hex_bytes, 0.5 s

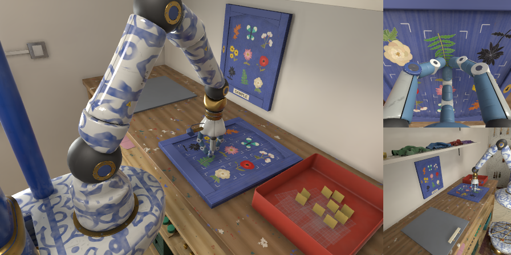R 84 548 712, -1 100 1, -5 -1 100, 7, tips 0 -12 147, 10 6 147, -10 6 146. Base. Camera 593, 2 53 85, 100 -3 0

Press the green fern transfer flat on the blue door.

8747898BB800800800F1E800800800800800800800800800800800800
